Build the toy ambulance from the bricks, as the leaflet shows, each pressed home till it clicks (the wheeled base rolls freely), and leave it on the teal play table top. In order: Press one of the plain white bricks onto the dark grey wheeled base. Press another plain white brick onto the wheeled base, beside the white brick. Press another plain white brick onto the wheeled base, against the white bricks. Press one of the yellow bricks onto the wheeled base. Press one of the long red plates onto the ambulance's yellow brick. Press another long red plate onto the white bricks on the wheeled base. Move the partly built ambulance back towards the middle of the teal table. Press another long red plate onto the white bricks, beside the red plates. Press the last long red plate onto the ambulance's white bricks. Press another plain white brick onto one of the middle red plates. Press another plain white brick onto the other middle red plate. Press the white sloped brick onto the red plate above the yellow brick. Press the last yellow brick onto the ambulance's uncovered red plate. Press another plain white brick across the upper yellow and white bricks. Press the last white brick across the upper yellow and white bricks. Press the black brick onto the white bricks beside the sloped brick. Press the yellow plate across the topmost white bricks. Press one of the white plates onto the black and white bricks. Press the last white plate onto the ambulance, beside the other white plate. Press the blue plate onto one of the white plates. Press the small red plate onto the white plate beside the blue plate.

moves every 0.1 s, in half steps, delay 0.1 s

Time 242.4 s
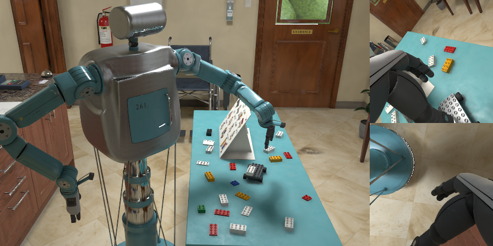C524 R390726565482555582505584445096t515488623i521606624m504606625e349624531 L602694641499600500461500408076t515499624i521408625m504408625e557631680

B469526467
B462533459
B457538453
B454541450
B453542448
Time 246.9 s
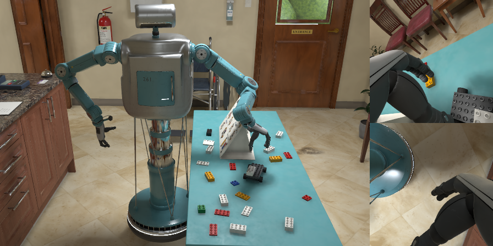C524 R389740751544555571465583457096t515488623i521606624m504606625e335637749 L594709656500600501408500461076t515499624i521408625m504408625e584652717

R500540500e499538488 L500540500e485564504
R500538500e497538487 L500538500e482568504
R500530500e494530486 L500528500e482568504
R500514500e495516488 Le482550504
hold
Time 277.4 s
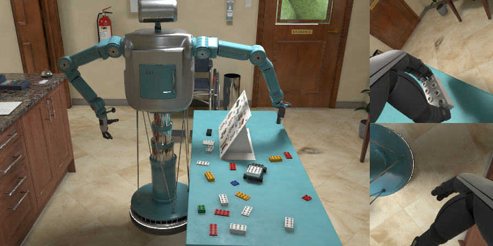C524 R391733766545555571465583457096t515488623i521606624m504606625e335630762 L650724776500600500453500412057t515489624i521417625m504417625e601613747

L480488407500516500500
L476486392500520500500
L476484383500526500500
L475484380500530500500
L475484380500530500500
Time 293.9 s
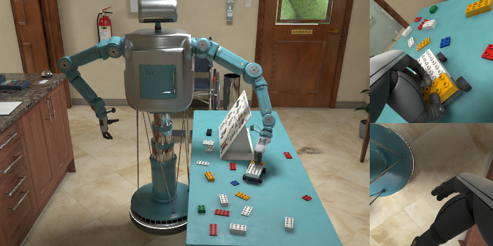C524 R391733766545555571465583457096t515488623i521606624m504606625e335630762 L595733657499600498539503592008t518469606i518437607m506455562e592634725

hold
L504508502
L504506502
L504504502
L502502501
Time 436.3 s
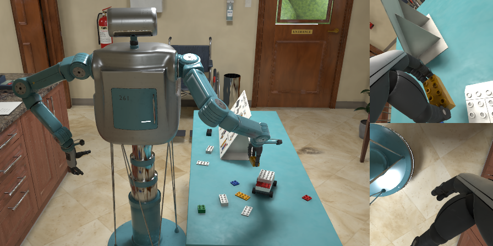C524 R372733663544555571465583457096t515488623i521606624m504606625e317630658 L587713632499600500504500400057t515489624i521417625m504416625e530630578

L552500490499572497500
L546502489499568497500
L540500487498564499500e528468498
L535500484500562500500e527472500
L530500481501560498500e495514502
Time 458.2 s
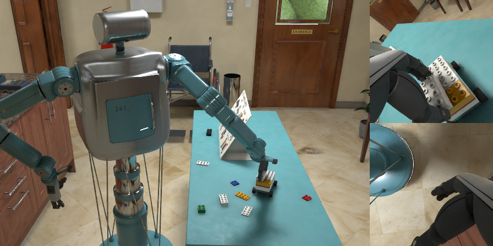C524 R364734596503555583491583445096t515488623i521606624m504606625e319630564 L590722611502600501460502409057t514489624i520418625m504417624e529622584

hold
hold
hold
hold
hold
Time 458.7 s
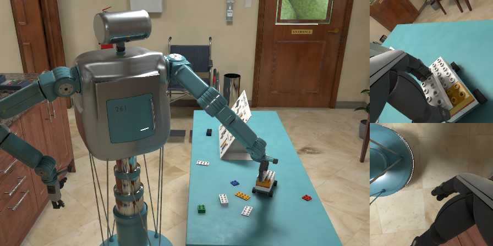C524 R365734596503555583491583445096t515488623i521606624m504606625e319630564 L591721611502600501460502409057t514489624i520418625m505417625e529622584

L500504500
L498502499
hold
hold
hold
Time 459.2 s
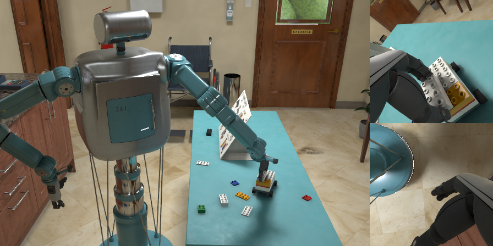C524 R365733596503555583491583446096t515488623i521606624m504606625e319630564 L591721611502600501459502409057t514489624i520418625m505417625e529622584

L500506500
hold
hold
hold
L498504499
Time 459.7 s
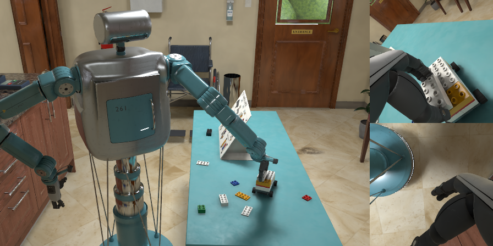C524 R365733596503555583491583445096t515488623i521606624m504606625e319630564 L591721611502600501460502409057t514489624i520418625m505417625e529622584

L498500499t503469494i500519497m500510498
Lt501489500i500507500m500503500
Lt500501500i500499500m500499500
Lt500501500i500499500m500499500
Lt500501500i500498500m500498500
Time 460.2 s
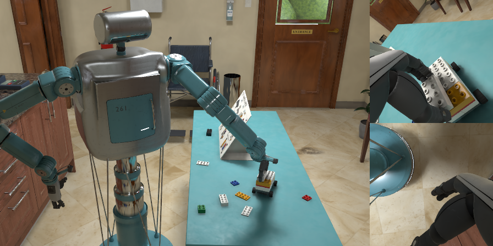C524 R365733596503555583491583446096t515488623i521606624m504606625e319630564 L591721611502600501459502409061t515492624i521416625m505416625e529622584

Lt500501500i500498500m500498500
Lt500505499i500495500m500495500
Lt500506499i500493500m500493500
Lt500504500i500496500m500496500
Lt501500500i501500500m500500501
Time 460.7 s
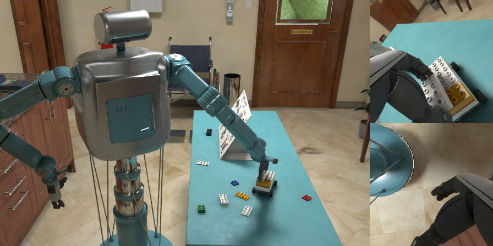C524 R365733596503555583491583446096t515488623i521606624m504606625e319630564 L591721611502600501460502409071t514496624i521411625m505410625e529622584

Li500501500
L500492500t500498500i500501500
L500488500t500495501i500504501m500503500
L500490500t500493501i500506501m500505500
Li500505500
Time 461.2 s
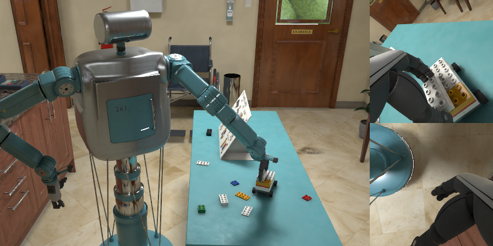C524 R365733596503555583491583446096t515488623i521606624m504606625e319630564 L591720611502600501460501409067t515494624i521412626m505412626e529620583

Lt500496500m500505500
Lt500502500i500498500m500505500
Lt500496500i500503500m500502500
Lt501479498i500513499m500506499
Lt502464493i499523497m500510498
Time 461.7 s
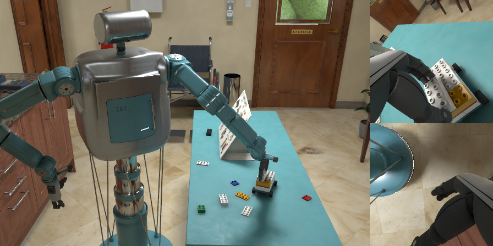C524 R365733596503555583491583446096t515488623i521606624m504606625e319630564 L591720611502600501459501409062t515492625i521415626m505416626e529620583

Lt503462491i499524496m500512497
Lt503461490i499527495m500515496
Lm500516497
hold
hold
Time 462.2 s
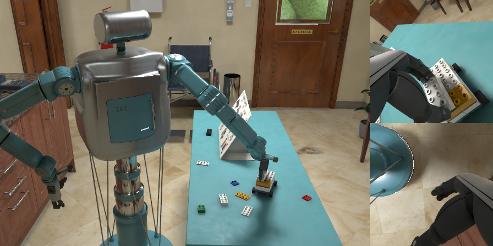C524 R365733596503555583491583446096t515488623i521606624m504606625e319630564 L591720611502600501459502409057t516489625i521417625m504416625e529620583

L498498499
L498494499500502500500
L498494499
L497498501
L498502499
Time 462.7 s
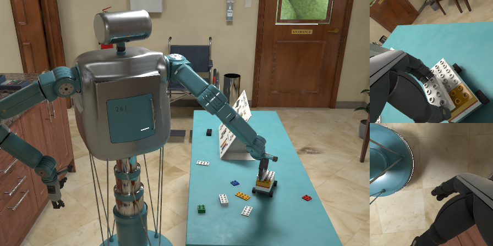C524 R365733596503555584491583446096t515488623i521606624m504606625e319630564 L590719611502600501459502409057t516489625i521417625m504416625e528619583

L498506499
hold
hold
hold
L500502500
L500506500
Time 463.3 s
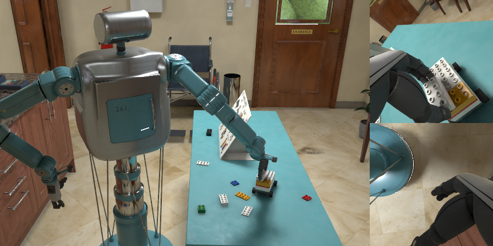C524 R365733596503555583491583446096t515488623i521606624m504606625e319630564 L590719611502600501459502409057t516489625i521417625m504416625e528619583

L500510500
L500512500
Lt501462490
hold
hold
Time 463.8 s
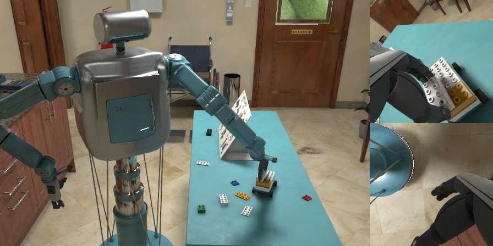C524 R364734596503555583491583446096t515488623i521606624m504606625e319630564 L590720611502600501459502409057t515489624i520417625m504416625e528620583

L497520501
L497528501
L497532501
L496534500t503461490
L496534500
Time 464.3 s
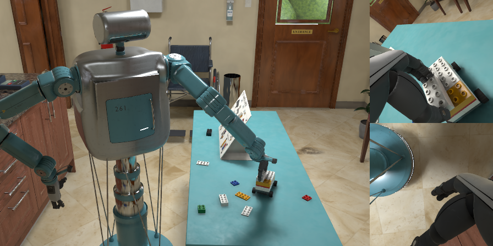C524 R364734596503555583491583445096t515488623i521606624m504606625e319630564 L590721611503600501459502409057t515489624i520418625m504417625e528622584

hold
hold
L497518501t501479498i500513499m500507499
L498506499t500499500i500501500m500501500
L500502500t500501500i500499500m500499500
L500502500t500501500i500498500m500498500
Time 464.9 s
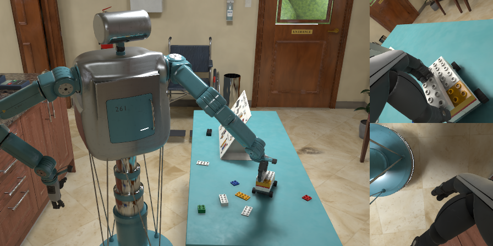C524 R365734596503555584491583446096t515488623i521606624m504606625e319630564 L590721611502600501459502409060t515492624i520417625m504417625e528621583

Lt500501500i500498500m500498500
Lt500501500i500498500m500497500
L500500500t500508499i500492500m500491500
Lt500507500i500491500m500488500
Li501494500m500489500
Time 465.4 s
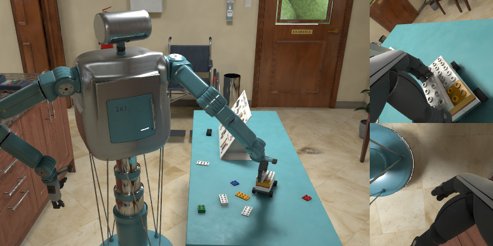C524 R365733596503555583491583446096t515488623i521606624m504606625e319630564 L590722611502600501459502409072t515497624i520410625m504409625e528621584

Lt501501500i501499500m500498500
Lt501499500i500502500m500504500
L500496500i500502500m500505500
L500470500500506500500
L496440498500514500500
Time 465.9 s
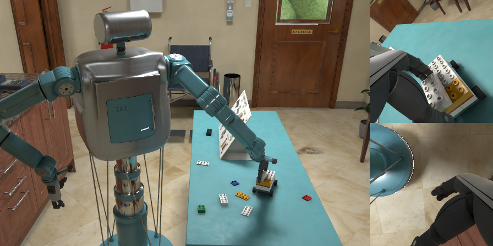C524 R365733596503555583491583446096t515488623i521606624m504606625e319630564 L590721611502600501459502409077t515499624i521408625m504407625e528621583

L487420495500536500500e490406479
L472418488502558501500
L455434482501568503500
L445452477501570503500
L441470475499570502500
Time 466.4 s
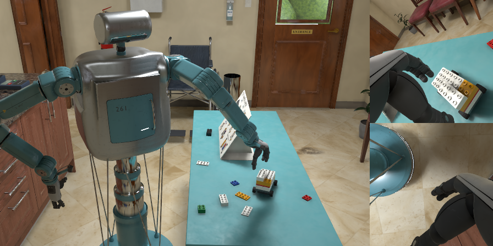C524 R365733596503555584491583446096t515488623i521606624m504606625e319630564 L583702608501600500423501436076t515499624i521408625m504407625e519597577

L441484475500570500500e459480488
L441494475500570500500e462492487
L441498475500570500500
L441504475499572502500
L444506474499572502500e475524492
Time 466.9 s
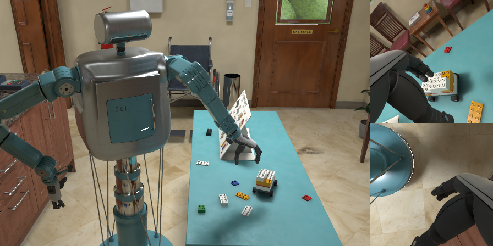C524 R365733596503555584491583446096t515488623i521606624m504606625e319630564 L567699602501600500400501496076t515499624i521408625m504407625e508596573

L446516475499570502500e487532495
L447522476499570502500e496536498
L451532477500570500500e508544502
L454540479500570500500e520548505
L462552483499572502500e531554509
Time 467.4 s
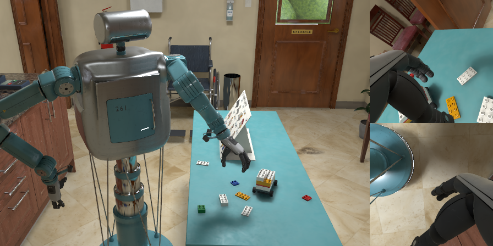C524 R365734596503555584491583446096t515488623i521606624m504606625e319630564 L553704595501600501418500558076t515499624i521408625m504407625e507607573

L467560486499572502500e539556515
L475568487499570502500e546558521
L480574490500568500500e547560526
L488576494500562500500e544558529
L493572496500552500500e534556531
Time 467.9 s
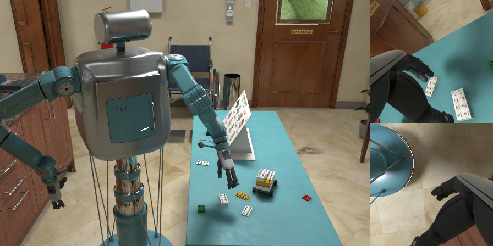C524 R365734596503555583491583445096t515488623i521606624m504606625e319630564 L545719592500600501464500593076t515499624i521408625m504407625e515619577

L497564501500532500500e520550526
L499550502500516500500e509540518
L498528499
hold
L500500500
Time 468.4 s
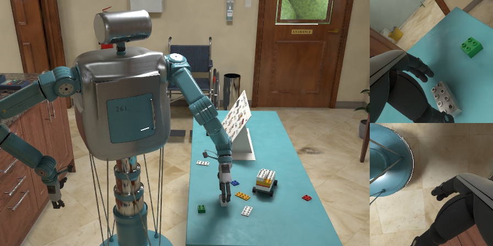C524 R365733596503555583491583445096t515488623i521606624m504606625e319630564 L544734592501600501491500600076t515499624i521408625m504407625e520630582

hold
hold
L502508501
L501516503t500497500i500503500m500503500
L499522502t500494500m500502500
L500526500t500496500i500503500m500502500
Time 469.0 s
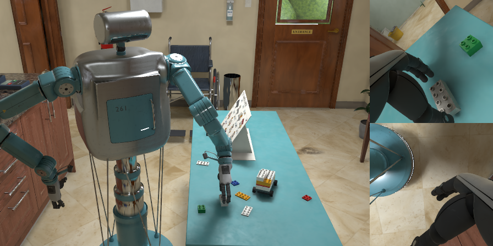C524 R365733596503555583491583446096t515488623i521606624m504606625e319630564 L544736592501600501491500600073t516497624i521410625m504409625e520633584

L500522500t500493500i500506500m500505500
L500512500t500494500
L500506500t500494500i500506500m500505500
Lt499499500i500501500m500505500
Lm500505500
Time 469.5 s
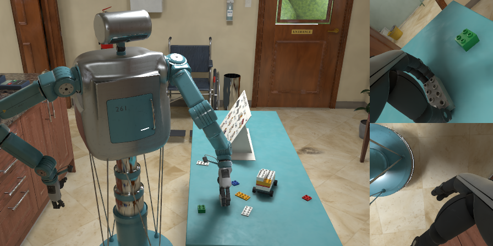C524 R365733596503555583491583446096t515488623i521606624m504606625e319630564 L544740592501600500491500600061t515491624i521415625m504415625e520635585

L500500500t500491500i500506500m500502500
L500496500t501475497i500515499m500506499
L500470500t503462492i499524496m500511498
L503440499500502500500t503461491i499525496m501513498e509450482
L508414502500508500500t503461490i499527495m501514497e529420483
L519398507500514500500e548402493
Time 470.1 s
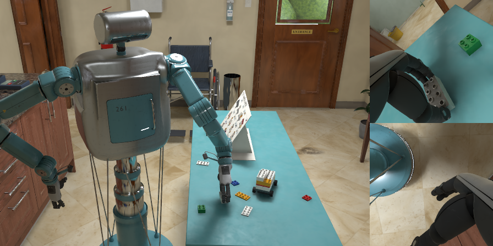C524 R365733596503555584491583446096t515488623i521606624m504606625e319630564 L545731592501600500492500600057t515488624i521416625m504416625e522626582

L536394514502520501500e543408499
L555402519501526503500e528438503
L580424524499528502500e522484509
L596446531500528500500
L610470535502528501500
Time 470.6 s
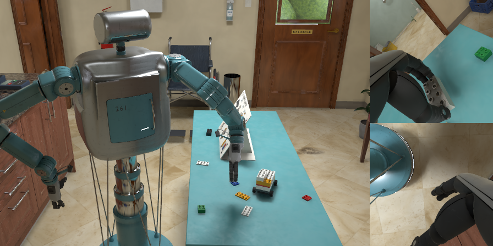C524 R365734596503555584491583446096t515488623i521606624m504606625e319630564 L556709596501600500510500599057t515488624i521416625m504416625e529613582

L615488538502528501500
L613500537500526500500
L608506534498522499500e571532581
L593518529498518499500e560534584
L573530524499514497500e545540579
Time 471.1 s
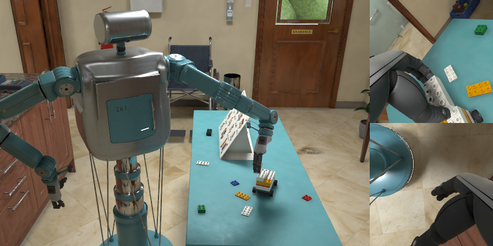C524 R365733596503555583491583446096t515488623i521606624m504606625e319630564 L586705605500600500534500594057t515488624i521416625m504416625e546620598

L543540513499508497500
L518540505
L505526498
hold
L500502500
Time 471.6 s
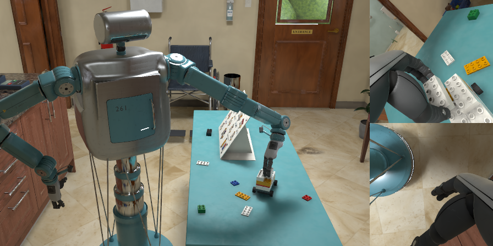C524 R365733596503555584491583446096t515488623i521606624m504606625e319630564 L596714608500600500540500591057t515488624i521416625m504416625e553629612

hold
hold
L504502504
L509506509
L507516508
L501524503e495526513
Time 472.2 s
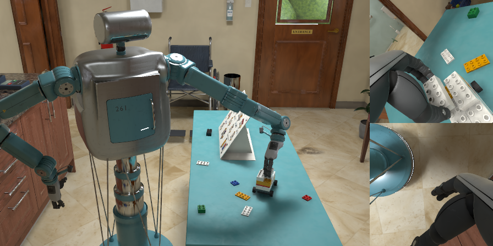C524 R365733596503555584491583446096t515488623i521606624m504606625e319630564 L597714609501600500540500592057t515488624i521416625m504416625e553630613

L496522503e494526508
L496516503t504461490m500514497
L499508502
hold
hold
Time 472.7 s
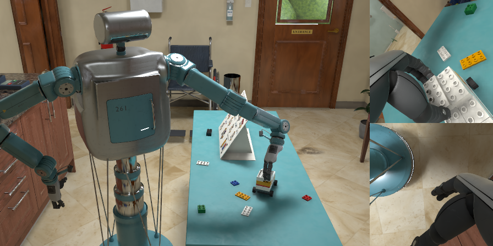C524 R365733596503555583491583445096t515488623i521606624m504606625e319630564 L597719610501600500540500592057t516488624i521416625m504416625e553634616

L500502500500502500500
L500504500
L500504500
L498504499
L500508500
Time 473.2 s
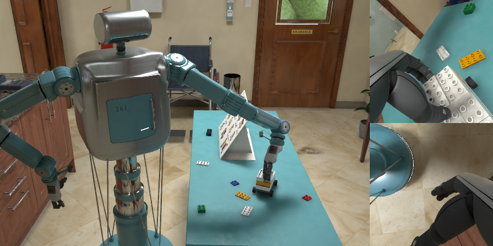C524 R365733596503555583491583446096t515488623i521606624m504606625e319630564 L597720610501600500541500591057t516488624i521416625m504416625e553635617

L500514500
L502520501
L503526499
L503532499
L502536501
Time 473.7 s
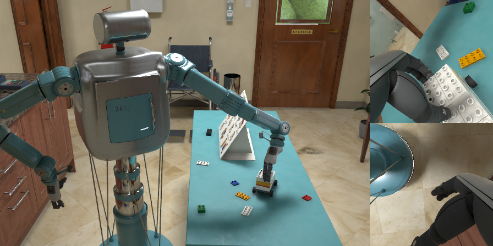C524 R364734596503555583491583445096t515488623i521606624m504606625e319630564 L597721610501600500541500591057t516489624i521417625m504416625e553636619

Le493528523
L505504498500500500500e499500497
L504504497e503494495
hold
hold
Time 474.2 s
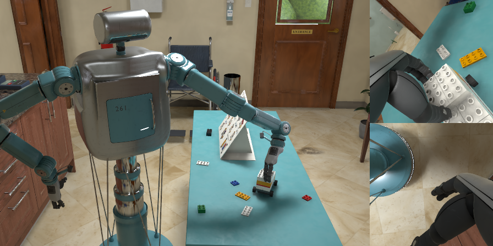C524 R365734596503555584491583446096t515488623i521606624m504606625e319630564 L598721609500600499542501591057t517489624i521417625m504417624e553637619

hold
L503506499
L500504500
L500502500
L500502500
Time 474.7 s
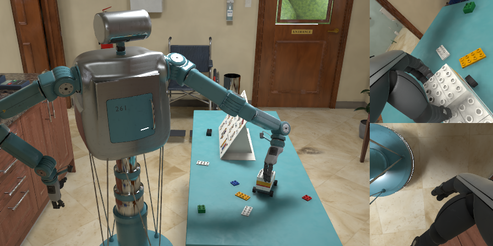C524 R365734596503555583491583445096t515488623i521606624m504606625e319630564 L597721610501600499542500591057t517489624i521417625m504417624e553636619

Lt501473495i500517498m500508499
L501506498t500494500i500504500m500502500
L501508498502498501500t500501500i500499500m500499500
L500506500t500501500i500499500m500499500
L500504500t500501500i500498500m500498500
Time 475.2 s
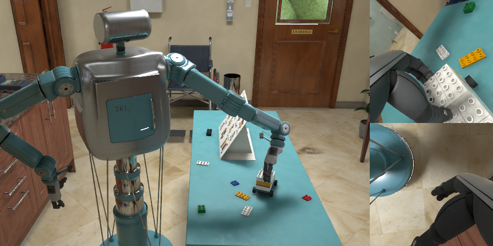C524 R365733596503555583491583445096t515488623i521606624m504606625e319630564 L597721609501600500541500591060t517491624i521416625m504416625e553637619

Lt500501500i500498500m500498500
Lt499508499i500494500m500493500
L500500500t499509499i500491500m500491500
Lt499506500i500495500m500494500
L500494500t499501500i500499500m500499500
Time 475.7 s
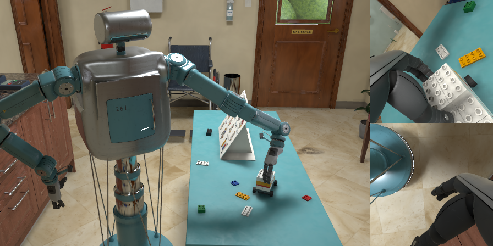C524 R365733596503555583491583446096t515488623i521606624m504606625e319630564 L597722609500600500541500591077t516499624i521407625m504407625e553637619

L500470500500498500500
L499438502500494500500t499499500
L495408513500482500500e498434441
L491392527499472502500e494420441
L484390546499464502500e497422453
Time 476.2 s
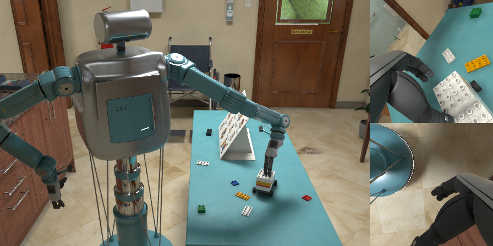C524 R365733596503555584491583446096t515488623i521606624m504606625e319630564 L597707611501600500532500595077t515499624i521408625m504407625e552624607

L476398564501458503500e499428470
L470410581501454503500
L467420591501452503500
L467426597502448501500
L467428597502446501500e523432530
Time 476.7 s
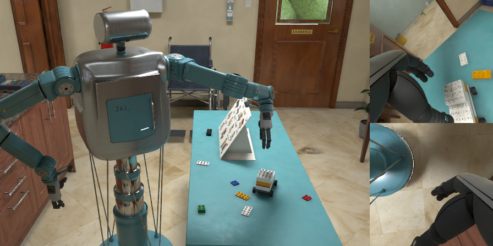C524 R365733596503555584491583446096t515488623i521606624m504606625e319630564 L591684628501600500497500600077t515499624i521408625m504407625e552611603

L466432599499444502500e530416547
L462436602499442502500e527420556
L461446608501438503500e524446559
L461456613501438503500
L459474616501438503500
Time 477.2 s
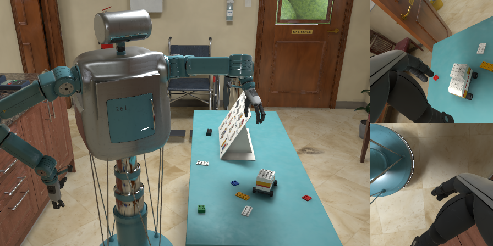C524 R365733596503555583491583446096t515488623i521606624m504606625e319630564 L581666655501600500447501585077t515499624i521408625m504407625e559593615

L458488618502436501500
L458504618500434500500
L457518615500434500500
L458532613502434501500
L459540612502434501500
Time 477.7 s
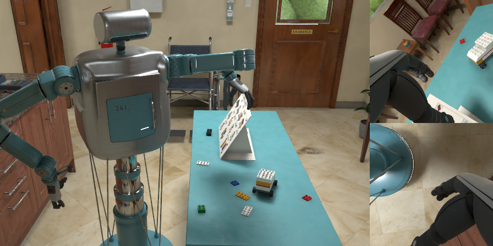C524 R365733596503555583491583445096t515488623i521606624m504606625e319630565 L569665689500600499406501534077t515499624i521408625m504407625e566594641

L461544613500434500500
L462546611500434500500
L460546610502436501500
L460544610502436501500
L462544611502436501500
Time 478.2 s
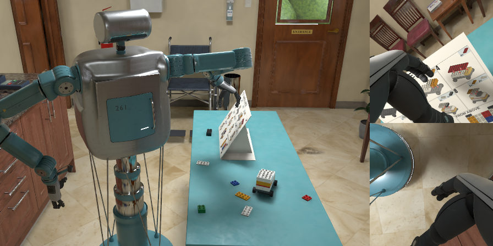C524 R365733596503555583491583445096t515488623i521606624m504606625e319630565 L560676716500600499402500480077t515499624i521408625m504407625e566598660

L462544611502438501500
L463546609503440499500
L464550607503442499500
L466558604502444501500
L467568600502446501500
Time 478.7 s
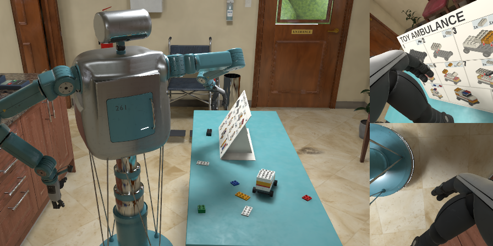C524 R365733596503555583491583446096t515488623i521606624m504606625e319630565 L549688745501600499428500431077t515499624i521408625m504407625e560603679

L473580589502450501500
L477592576503452499500
L483604561503456499500
L489610544502460501500
L495604527502468501500
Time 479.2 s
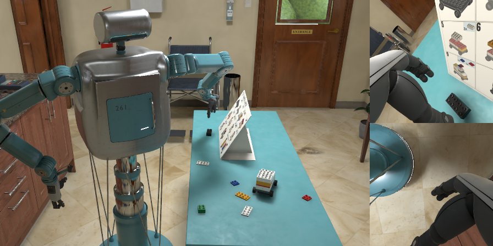C524 R365733596503555583491583445096t515488623i521606624m504606625e319630565 L541713768500600499470499405077t515499624i521408625m504407625e544617700

L501592516503474499500
L503574508503484499500
L505554503502494501500
L506528501
hold
